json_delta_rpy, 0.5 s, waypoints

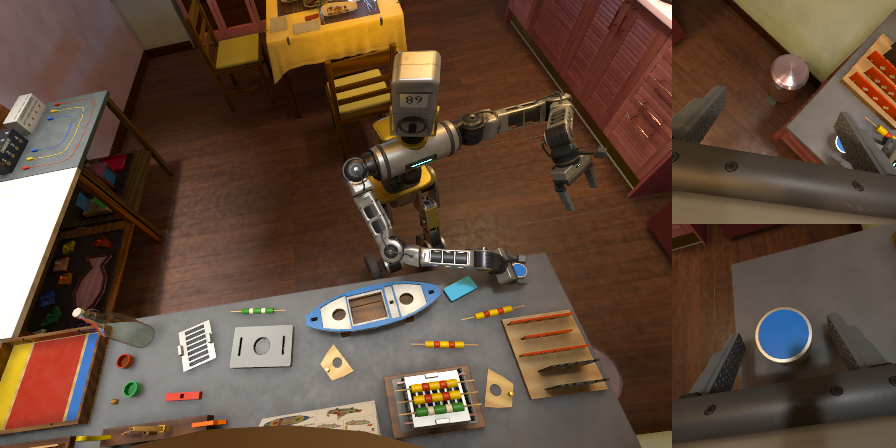R 504 190 45, 16 71 -69, 98 -22 0, 84. L 426 378 285, 64 24 -73, 34 -94 0, 110. Base. Camera 793 -408 1226, -53 5 -85, 33 93 -15

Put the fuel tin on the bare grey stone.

{"right": {"position": {"x": 0.7, "y": 1.9, "z": -6.0}, "rotation": {"roll": 0.0, "pitch": -0.1, "yaw": 0.0}, "grip": 0.74}, "left": {"position": {"x": 0.2, "y": -0.3, "z": 0.0}}}
